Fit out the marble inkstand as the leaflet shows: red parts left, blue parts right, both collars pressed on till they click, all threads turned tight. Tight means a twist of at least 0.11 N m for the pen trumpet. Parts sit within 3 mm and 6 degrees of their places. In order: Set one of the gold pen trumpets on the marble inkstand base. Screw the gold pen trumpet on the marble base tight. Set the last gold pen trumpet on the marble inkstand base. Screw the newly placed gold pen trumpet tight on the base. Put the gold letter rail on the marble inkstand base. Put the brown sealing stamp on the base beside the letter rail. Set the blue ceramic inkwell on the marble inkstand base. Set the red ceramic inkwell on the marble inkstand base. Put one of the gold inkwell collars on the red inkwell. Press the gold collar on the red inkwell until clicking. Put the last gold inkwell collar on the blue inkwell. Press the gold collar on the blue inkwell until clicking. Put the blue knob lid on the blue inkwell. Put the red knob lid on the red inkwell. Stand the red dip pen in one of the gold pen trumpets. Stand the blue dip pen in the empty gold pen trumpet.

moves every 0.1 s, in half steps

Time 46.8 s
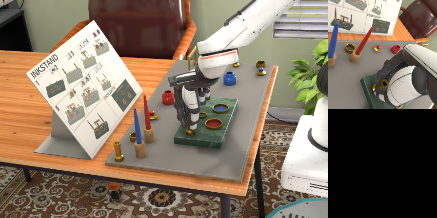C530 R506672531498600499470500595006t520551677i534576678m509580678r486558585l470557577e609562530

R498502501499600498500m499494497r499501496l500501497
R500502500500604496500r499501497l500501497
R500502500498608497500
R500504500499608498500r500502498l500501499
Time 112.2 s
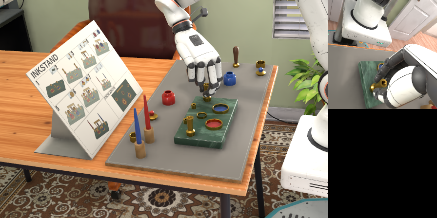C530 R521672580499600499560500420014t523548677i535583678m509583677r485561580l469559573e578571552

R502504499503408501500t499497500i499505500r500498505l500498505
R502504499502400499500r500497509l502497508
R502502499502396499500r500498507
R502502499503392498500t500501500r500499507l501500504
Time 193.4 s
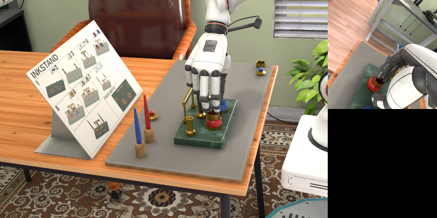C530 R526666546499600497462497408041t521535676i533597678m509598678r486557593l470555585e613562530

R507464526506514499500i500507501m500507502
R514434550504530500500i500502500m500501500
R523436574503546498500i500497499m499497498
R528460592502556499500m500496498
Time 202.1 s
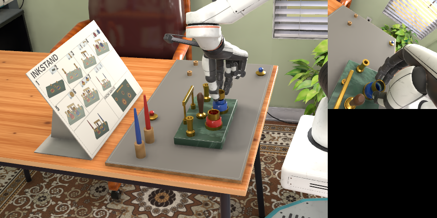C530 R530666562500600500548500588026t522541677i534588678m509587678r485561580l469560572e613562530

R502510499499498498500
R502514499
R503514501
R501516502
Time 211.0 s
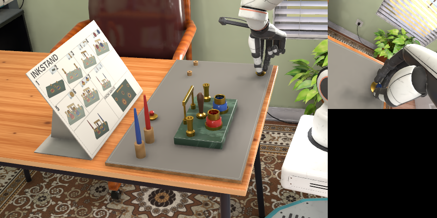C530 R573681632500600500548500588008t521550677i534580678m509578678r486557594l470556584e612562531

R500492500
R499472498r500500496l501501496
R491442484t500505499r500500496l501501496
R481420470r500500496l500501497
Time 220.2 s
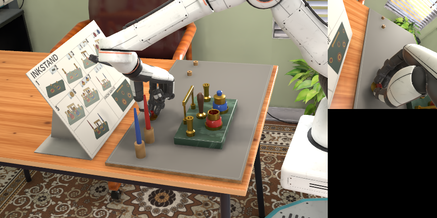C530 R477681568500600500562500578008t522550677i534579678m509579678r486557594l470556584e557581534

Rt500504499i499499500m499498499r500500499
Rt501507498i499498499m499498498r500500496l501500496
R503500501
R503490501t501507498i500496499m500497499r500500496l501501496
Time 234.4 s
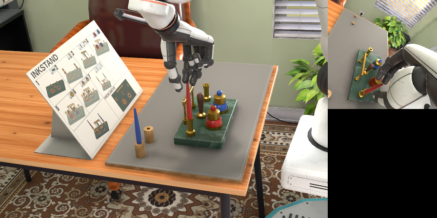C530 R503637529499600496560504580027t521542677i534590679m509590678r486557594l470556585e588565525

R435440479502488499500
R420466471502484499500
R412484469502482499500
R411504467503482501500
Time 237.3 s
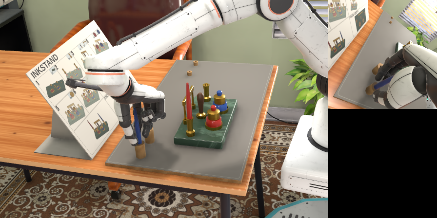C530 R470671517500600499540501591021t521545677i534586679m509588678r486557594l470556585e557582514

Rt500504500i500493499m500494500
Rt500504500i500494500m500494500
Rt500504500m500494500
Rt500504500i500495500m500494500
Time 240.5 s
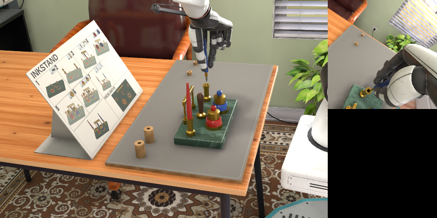C530 R521649579500600499540501592004t521552676i534576679m509578678r486560582l469558575e612562530

Rr500500501
Rl501500501
R501504502r500500502
R503506505494498506500l501500502
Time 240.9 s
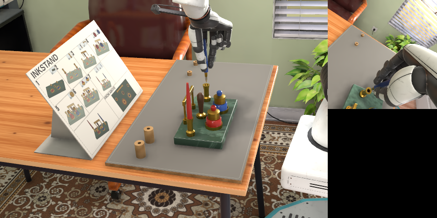C530 R521649579500600499540501592004t521552677i534576679m509578678r486560583l469558575e611562531

R503510510488498511500
R505510509490500508500
R502512503t501506498
R502520499l500500499
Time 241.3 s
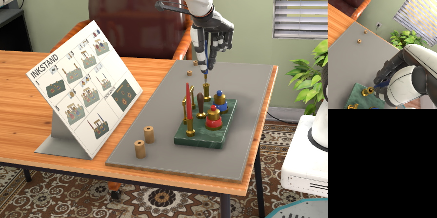C530 R521652580495600493540508592004t521552677i534576679m509578678r486560584l470558577e614562530

R502528499t500505499
R503532501l501500500
R501530502
R500530500
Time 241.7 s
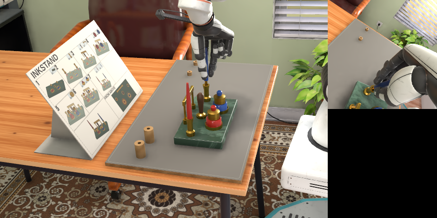C530 R521658580496600493540508592004t521551677i534576679m509578678r486560584l470558576e612562530

R502528499
R502518499
hold
hold
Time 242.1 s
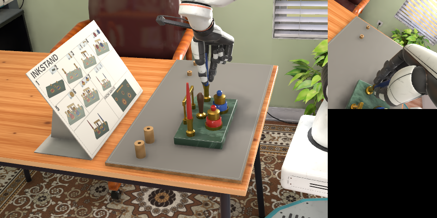C530 R521661579495600493539508592004t521551677i534576679m509578678r486560584l470558576e611562531

hold
R501504502
Rt501503499i500499499m500499499
Rt500501500i500501500m500501500
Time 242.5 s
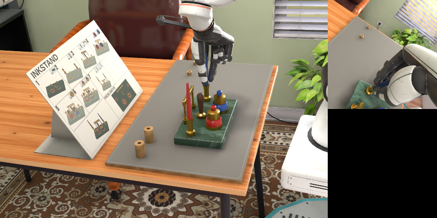C530 R521661580495600493539508592004t521551677i534576678m509578678r486560584l470558576e611562531

Rt500499500
Rt500498500i500502500m500502500
Rt500497500i500502500m500502500
Rt500497500i500503500m500503500
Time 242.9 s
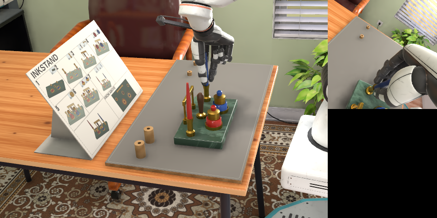C530 R521661580495600493540508592009t521549677i534578678m509580678r486560584l470558576e611562531

Rt500493500i500511500m500509500r500499503l500499502
Rt501489500i500516500m500513500r500497505l500498505
R502490499t501485500i500516500m500516500r500497505l500498506
R502472499498498501500t500490500i500512500m500512500r500498504l501499505
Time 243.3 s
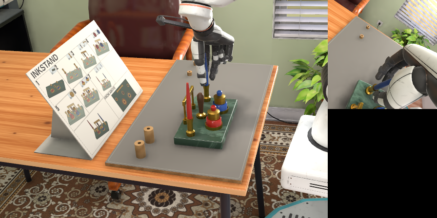C530 R521661579495600493540508591034t521538677i534593678m509593678r486557589l469556581e611562531

R500446500501492502500r500500503
R500418500501484502500m500502500r500500503l501500502
R497398495501476502500
R495392491503474501500r500501502l500500501
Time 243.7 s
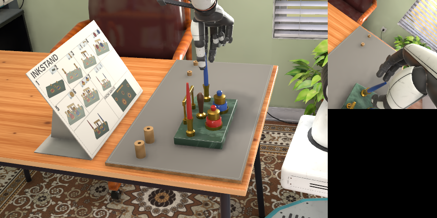C530 R521643579495600493529508595046t521533677i534600678m509600678r486556592l470556584e620562529

R491394484502474499500
R487398477502474499500
R481406462503474498500
R472420445505474497500
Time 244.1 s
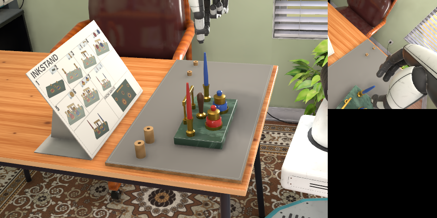C530 R519620573496600495510505599046t521533677i534600678m509600678r486557594l470556585e625563529

R463446429505474497500
R458480420504476495500
R465508433503480496500
R478524460501486497500
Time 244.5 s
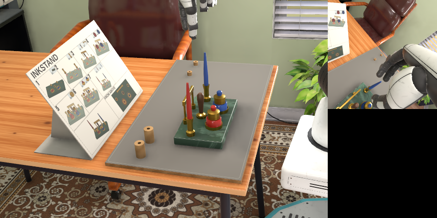C530 R511613558500600500492500600046t521533677i534600678m509600678r486557594l470556585e621563531

R493524483
R498514497498498501500
R500504500
hold
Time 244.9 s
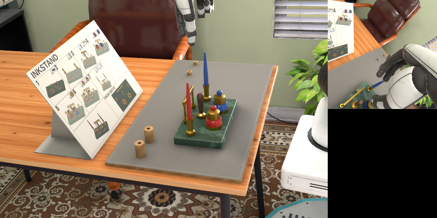C530 R510616556500600500489500599046t521533677i534600678m509600678r486557594l470556585e621562531

hold
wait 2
R501504502
hold
hold
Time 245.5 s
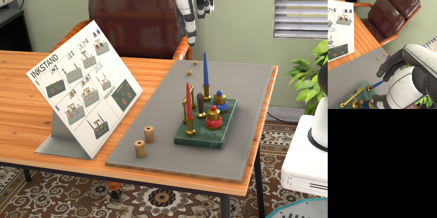C530 R510616556500600500489500599046t521533677i534600678m509600678r486557594l470556585e621562531

hold
hold
hold
hold
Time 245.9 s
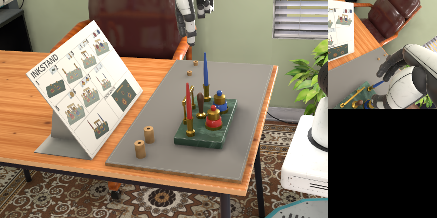C530 R510616556500600500489500599046t521533677i534600678m509600678r486557594l470556585e621562531

hold
hold
hold
hold
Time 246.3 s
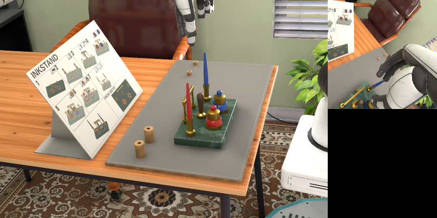C530 R510616556500600500489500599046t521533677i534600678m509600678r486557594l470556585e621562531

done
